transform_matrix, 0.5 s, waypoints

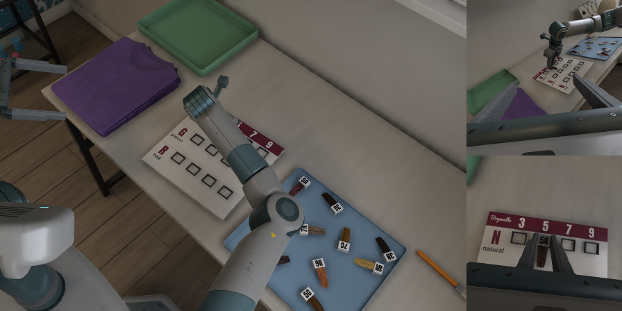R 695 170 43, 47 2 -88, 4 -100 0, 27. L 371 458 258, 74 -58 -34, -65 -75 -14, 128. Base. Camera 100 -334 1103, 42 34 -84, 66 -75 2
right matrix: 0.881 0.044 0.472 0.695 0.038 -0.999 0.021 0.170 0.472 -0.001 -0.881 0.043; gripper: 0.027
left matrix: 0.175 -0.647 0.742 0.371 -0.322 -0.750 -0.578 0.458 0.930 -0.138 -0.339 0.258; gripper: 0.128
base: 0.000 0.000 0.000

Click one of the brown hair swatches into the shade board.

right matrix: 0.881 0.045 0.471 0.694 0.039 -0.999 0.021 0.169 0.471 0.000 -0.882 0.030; gripper: 0.000
left matrix: 0.174 -0.647 0.742 0.371 -0.323 -0.749 -0.578 0.458 0.930 -0.139 -0.340 0.258
